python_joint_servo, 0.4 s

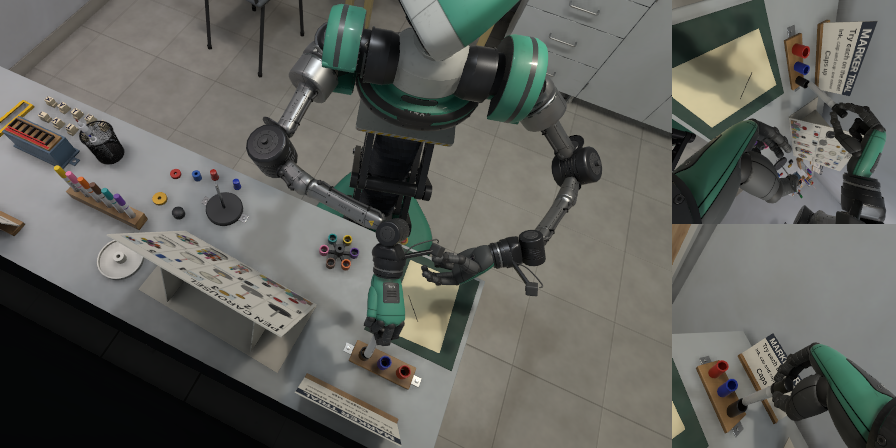R joints 81 24 -74 92 28 -72 51, 640 -12 189, 32 -10 -94, 93 25 28, 12, tips 15 34 124, 24 60 125, 6 61 125, -10 43 56, -22 41 51. L joints 26 53 -24 113 107 -53 109, 482 83 209, 9 -97 23, -30 19 93, 32, tips 15 -23 124, 24 -70 126, 7 -70 125, -10 -40 66, -21 -39 59. Torso joints 235. Base. Camera 848 -139 1072, -44 -1 -90, -16 98 7
right.servo_j([1.419, 0.420, -1.293, 1.602, 0.482, -1.250, 0.897])
right.gripper.move(0.012)
right.move_thumb(0.015, 0.034, 0.124)
right.move_index(0.024, 0.060, 0.125)
right.move_middle(0.006, 0.061, 0.125)
right.move_ring(-0.010, 0.043, 0.056)
right.move_little(-0.022, 0.041, 0.051)
left.servo_j([0.461, 0.926, -0.421, 1.972, 1.863, -0.917, 1.905])
left.gripper.move(0.032)
left.move_thumb(0.015, -0.023, 0.124)
left.move_index(0.024, -0.070, 0.126)
left.move_middle(0.007, -0.070, 0.125)
left.move_ring(-0.010, -0.040, 0.066)
left.move_little(-0.021, -0.039, 0.059)
torso.move(0.235)
base.move(0.000, 0.000, 0.000)

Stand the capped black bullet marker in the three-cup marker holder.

right.servo_j([1.417, 0.422, -1.317, 1.602, 0.492, -1.246, 0.914])
right.gripper.move(0.000)
right.move_thumb(0.015, 0.040, 0.122)
right.move_index(0.024, 0.058, 0.124)
right.move_middle(0.006, 0.057, 0.123)
right.move_little(-0.021, 0.041, 0.052)
left.servo_j([0.459, 0.924, -0.423, 1.967, 1.863, -0.917, 1.900])
left.move_thumb(0.015, -0.024, 0.124)
torso.move(0.236)
